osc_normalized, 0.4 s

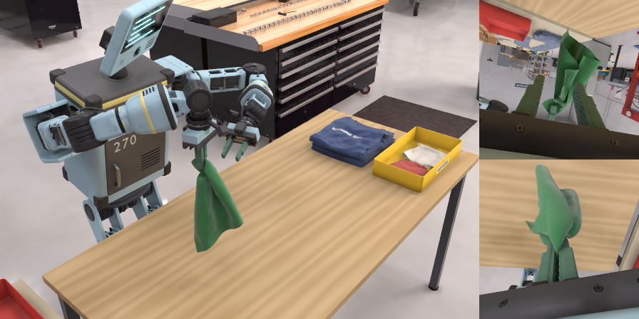R 508 -75 421, -1 -1 -100, 29 -96 0, 3. L 413 142 316, 29 -89 -36, 95 31 -1, 41. Base. Camera 1406 -871 1138, -59 63 -51, 74 68 -2

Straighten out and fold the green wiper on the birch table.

[0.001, 0.000, -0.001, 0.013, 0.001, 0.245, 0.91, 0.105, -0.240, 0.010, -0.247, -0.068, -0.060, 0.26, 0.000, 0.000, 0.000]
